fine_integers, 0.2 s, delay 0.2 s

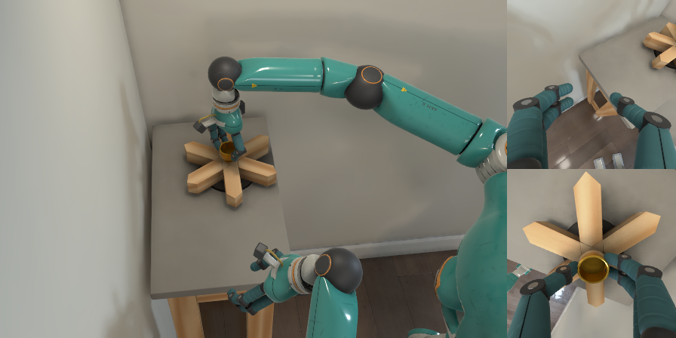R 684 -254 86, 0 0 -100, 77 -64 0, 35, tips 0 -25 145, 12 26 146, -12 27 146. L 542 111 150, 66 -16 -74, -25 -97 0, 54, tips 0 36 145, 12 -35 147, -12 -35 147. Base. Camera 417 574 1047, 15 -62 -77, -97 -24 0
68386,-25360,8600,-28400,-13351,-46,3473,0,-2533,14483,1151,2551,14622,-1152,2748,14623,54152,11075,14971,28255,-3543,11033,5360,0,3590,14525,1152,-3503,14675,-1151,-3457,14690,0,0,0

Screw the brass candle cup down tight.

68495,-25367,8706,-31359,142,19,1978,0,-233,13584,1152,655,14023,-1151,745,14023,54120,11067,14995,28253,-3544,11039,5455,0,3615,14528,1152,-3491,14678,-1152,-3528,14691,4,-8,-1
